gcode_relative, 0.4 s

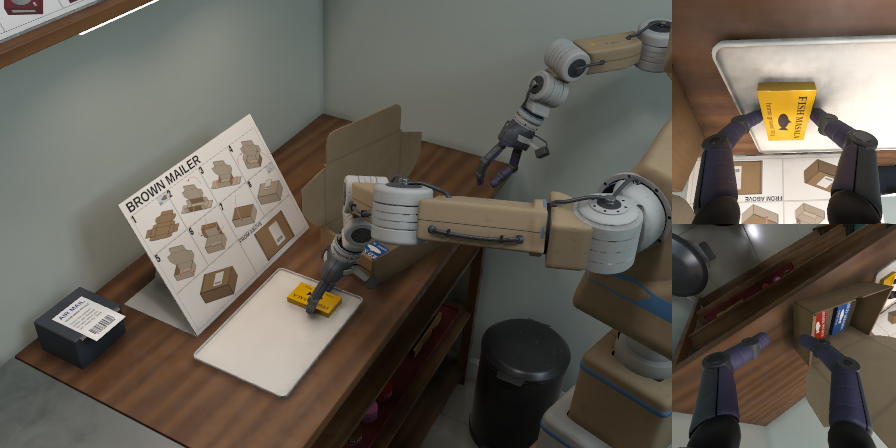R 476 -86 140, 21 42 -88, 14 88 45, 34, tips 0 -25 146, 0 25 147. L 539 366 22, 35 12 -93, -32 95 1, 54, tips 0 38 146, 0 -32 147. Base. Camera -350 1149 1058, 59 -55 -58, -68 -73 0

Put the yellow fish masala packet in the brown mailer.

T1 G91 G1 X0.0 Y0.0 Z0.0 A0.0 B0.0 C0.0 S34.0
T2 G91 G1 X-0.2 Y0.8 Z-0.3 A0.0 B0.0 C0.0 S34.1
T2 M100 (thumb) 0.0 -28.5 -10.5
T2 M100 (index) 0.0 45.6 -20.0
